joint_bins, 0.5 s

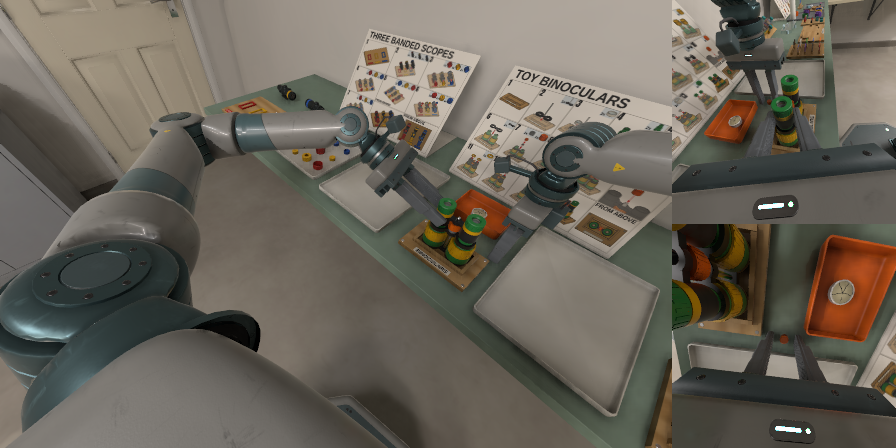R joints 102 16 -111 91 -78 73 -8, 623 -27 14, 0 0 -100, 98 -19 0, 38. L joints 70 59 -73 115 118 -44 135, 558 112 101, 9 -86 -50, -99 -11 0, 33. Torso joints 552. Base. Camera 118 50 496, 53 41 -74, 61 -79 0

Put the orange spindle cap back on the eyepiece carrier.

129 128 129 128 129 129 127 0 128 129 128 129 128 129 129 139 128 128 128 128
